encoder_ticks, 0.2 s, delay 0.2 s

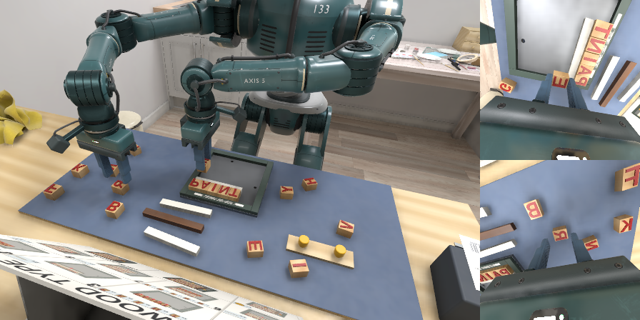R joints 82 47 -88 77 -95 86 34, 541 -308 842, -1 -1 -100, -6 -100 1, 42. L joints 86 -11 -95 66 89 -85 -13, 435 -137 852, 0 1 -100, 100 0 0, 29. Torso joints 334. Base. Camera 894 75 1248, -76 -20 -61, -29 96 5
2983,2579,1043,2928,969,3021,2441,42,3030,1920,967,2794,3056,1081,1902,29,334,0,0,2048

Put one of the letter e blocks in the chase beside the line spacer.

2983,2579,1043,2929,969,3021,2441,42,3009,1920,954,2793,3036,1102,1904,23,334,0,0,2048
